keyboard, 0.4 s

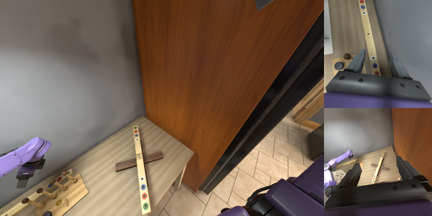R 171 -43 278, -61 61 50, 72 15 68, 94. L -664 592 196, -56 78 -29, -45 1 89, 65. Base. Camera 1565, 0 63 78, 100 0 0

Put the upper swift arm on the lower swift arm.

L> a36 f68 s46 i1 q14 l2
